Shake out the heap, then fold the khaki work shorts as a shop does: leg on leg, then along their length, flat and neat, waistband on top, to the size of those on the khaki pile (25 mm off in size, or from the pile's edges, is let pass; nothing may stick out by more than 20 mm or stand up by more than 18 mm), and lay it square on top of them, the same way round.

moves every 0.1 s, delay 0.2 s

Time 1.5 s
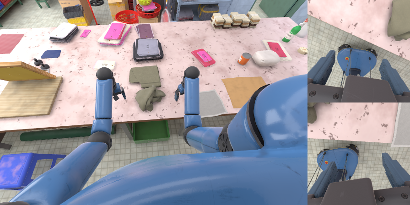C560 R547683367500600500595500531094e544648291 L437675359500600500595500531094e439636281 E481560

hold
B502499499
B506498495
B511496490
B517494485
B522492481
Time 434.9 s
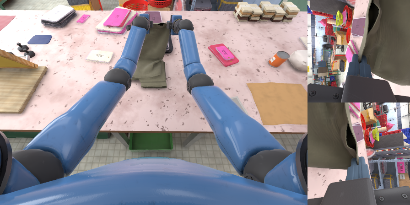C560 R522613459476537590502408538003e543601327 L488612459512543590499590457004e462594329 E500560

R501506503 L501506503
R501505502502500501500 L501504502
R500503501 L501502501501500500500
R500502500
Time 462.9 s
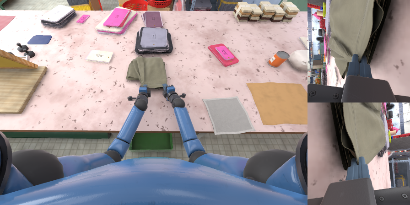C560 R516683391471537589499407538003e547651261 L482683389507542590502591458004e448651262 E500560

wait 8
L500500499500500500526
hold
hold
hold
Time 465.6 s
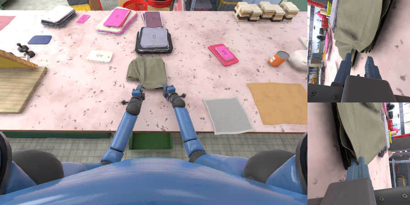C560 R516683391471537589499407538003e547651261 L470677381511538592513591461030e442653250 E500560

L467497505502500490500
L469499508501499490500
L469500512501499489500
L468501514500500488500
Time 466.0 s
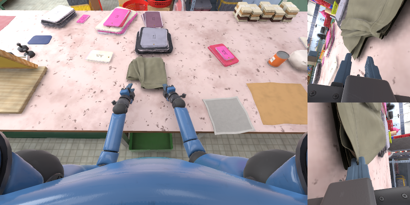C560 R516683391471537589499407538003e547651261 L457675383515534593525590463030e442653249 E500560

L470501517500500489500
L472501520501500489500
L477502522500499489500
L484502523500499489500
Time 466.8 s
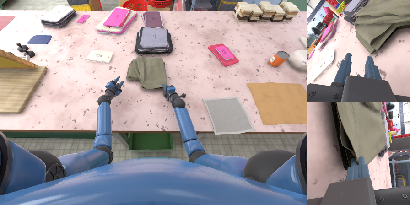C560 R516683391471537589499407538003e547651261 L437677403524526594554577465030e437649271 E500560

L500504521500499497500
L501503515500499498500
L501502508
hold
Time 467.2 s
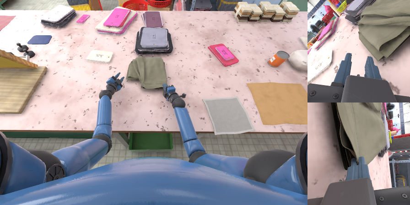C560 R516683391471537589499408538003e547651261 L437679413523526594559573465030e436646281 E500560

hold
L500499500
hold
hold
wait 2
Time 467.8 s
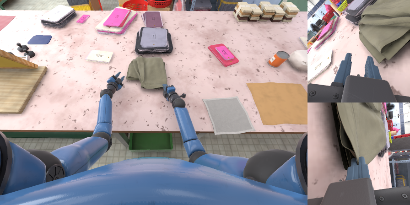C560 R516683391471537589499407538003e547651261 L437680414523526594559573465030e436645282 E500560

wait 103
L499499495500501501510
L499498489500501502500
L500497482500501503500
L501496477501501505500
L502496474501502506500
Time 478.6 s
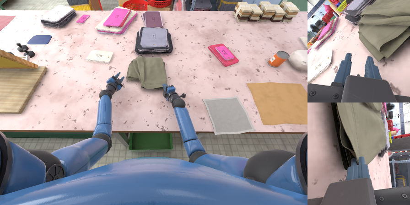C560 R516683391471537589499408538003e547651261 L437679410524526594557574465036e436647277 E500560

L504497472501502507500
L507498472501502509500
L511499474500502510500
L515500475500501510500
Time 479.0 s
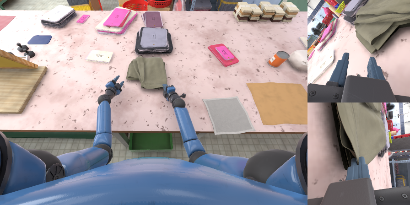C560 R516683391471537589499407538003e547651261 L438678399523528593548580464040e438651264 E500560

L519502476500501511500
L523503478500501511500
L525502480501501511500
L527503482500501511500
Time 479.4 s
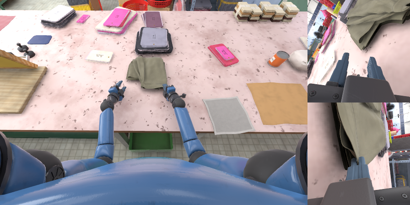C560 R516683391471537589499407538003e547651261 L445678388520531593533587463040e441652253 E500560

L527504484500501511500
L526504486500501510500
L526505488500501509500
L527505490500501507500
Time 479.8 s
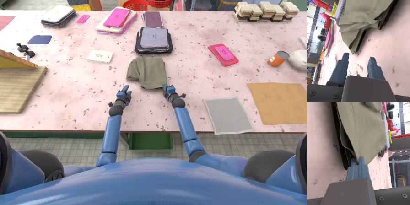C560 R516683391471537589499407538003e546651261 L456680380516534593518591463040e441653245 E500560

L528507492499501506500
L526507494499501506500
L523506496500501505500
L518505498500501504500
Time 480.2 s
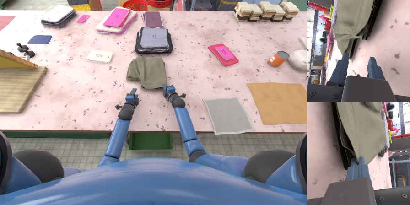C560 R516683391471537589499407538003e547651261 L468683375513536592507593463040e441653244 E500560

L512503499500501503500
L506502499
L502500500
hold
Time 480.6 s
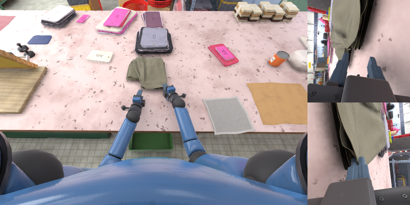C560 R516683391471537589499407538003e546651261 L475684374512537592501593463040e441653246 E500560

hold
L500500501500502500500
L499500503500503501500
L499500505500505502500
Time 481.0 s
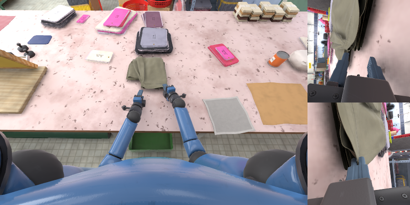C560 R516683391471537589499407538003e546651261 L475685375513537592501593463040e441653246 E500560

L499499507500507502500
L499498508500508502500
L499498509500509502500
L499499510500509502500
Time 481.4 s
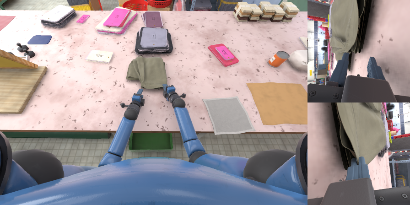C560 R516683391471537589499407538003e547651261 L475684378521537590495593463040e442653248 E500560

L500499511501508502500
L501499511501505502500
L501499510500502501500
L503498511
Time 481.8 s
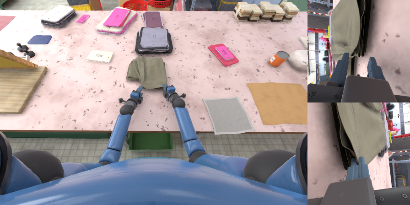C560 R516683391471537589499407538003e547651261 L475684382530537588488593465040e443652253 E500560

L504499511
L504499512
L504500512
L505499512
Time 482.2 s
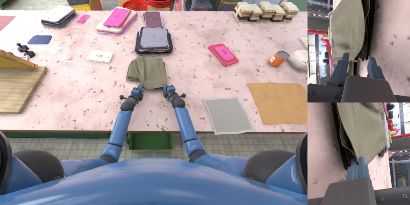C560 R516683391471537589499407538003e546651261 L476684388530537588488593465040e444652258 E500560

L505500510
L503499507
L502500504
L501499503
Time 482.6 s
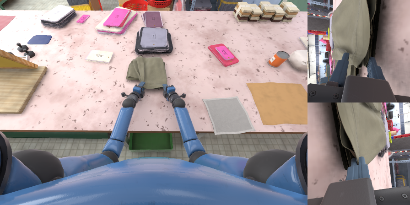C560 R516683391471537589499407538003e546651261 L478684392530537588488593465040e445651263 E500560

hold
L500500500
hold
hold
hold
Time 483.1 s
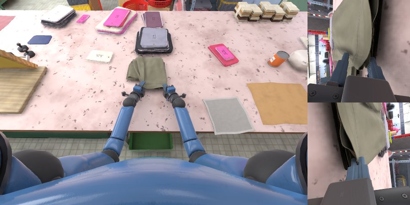C560 R516683391471537589499407538003e547651261 L479683393530537588488593465040e445651264 E500560

hold
L500500499500500500460
hold
L500499500
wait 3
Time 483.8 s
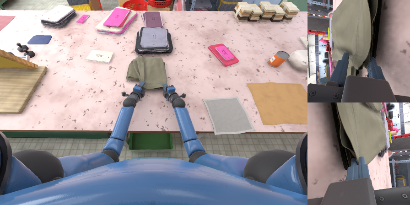C560 R516683391471537589499407538003e547651261 L479683393530537588488593465035e445651264 E500560

hold
hold
hold
hold
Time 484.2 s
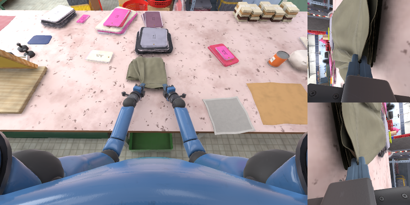C560 R516683391471537589499407538003e547651261 L479683393530537588488593465005e445651264 E500560

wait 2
R500499500 L500499500499499499500
R500498500499501500500 L500498500498498499500
R500496500498501500500 L501497500497496499500
R500495501497501501500 L501495500496495498500
R500492501496501501500 L500493501495494497500
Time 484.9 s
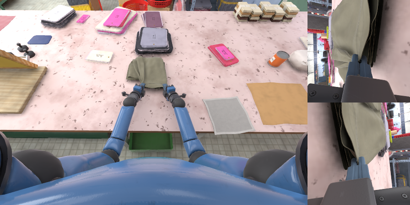C560 R516682391472538588500408540003e546651261 L479683393528540588490592462005e445651264 E500560

R500489502496501501500 L500491501494492497500
R500487502496501501500 L500488501494492497500
R500486503496502501500 L499487502494492497500
R500485503496502501500 L499486502494492497500
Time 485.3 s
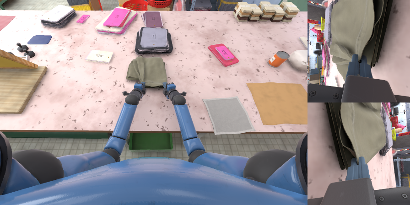C560 R516678392473543586502411545003e546651263 L479679393520546586498588453005e446651265 E500560

R499484503495501501500 L500485502494493497500
R499482504494502501500 L500484503493494497500
R499479505493502501500 L499481504492496496500
R498476506492502502500 L498478505491497495500
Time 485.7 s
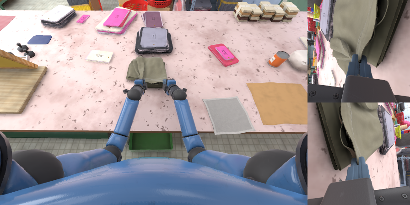C560 R516672393474548584504414551003e546650265 L479673394514552584506584446005e448650268 E500560

R498472508492503501500 L498475507491498495500
R497470509491503501500 L498473509491498496500
R497470509491502501500 L497472509492498496500
R497471510491502501500 L497473509492498496500
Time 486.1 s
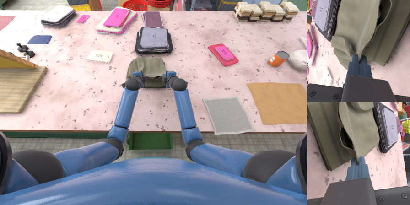C560 R515659397477558578508422562003e543647276 L478662398514563576515575435005e450646279 E500560

R496472510492503500500 L497475510492499496500
R495474511492503499500 L496476512492499496500
R494475512492503499500 L495476512492499496500
R493474512493503500500 L494477513492499496500
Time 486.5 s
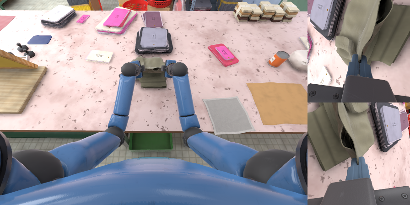C560 R513647402479568571511430571003e540641289 L476651402517571568521565427005e451641291 E500560

R493474512493503500500 L493477513492499496500
R493475513492503499500 L493477513492499497500
R493475513492503499500 L492477513493499497500
R492475512493503499500 L493478512493500496500
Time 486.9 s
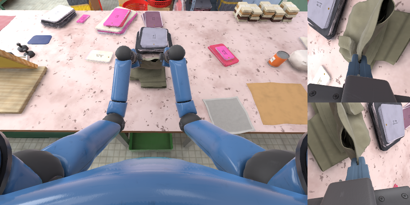C560 R510636407483576563514439578003e536631303 L474641408520578560525555420005e451632303 E500560

R491475511493503499500 L492478512492500496500
R490474511493503499500 L491477511492500497500
R490475511493503499500 L491478511493500497500
R489475510493503498500 L489479511493499497500
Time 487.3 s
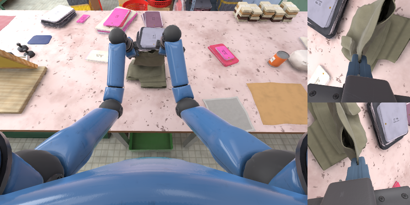C560 R507625413487582555517447583003e531618314 L470631414524583550528544414005e449621315 E500560

R488475510494503498500 L489478510493499497500
R488478508494502499500 L489480508494500497500
R490481507495502499500 L491483507495500497500
R493485505496502499500 L493487505496500498500
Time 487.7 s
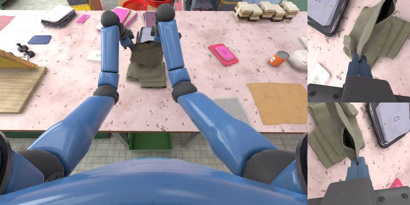C560 R502615417491588547520456587003e526603323 L465622419527587542530534411005e446609324 E500560

R495489503 L495491504497500499500
R497495501499500500500 L498495502498500499500
R499498500
L500499499
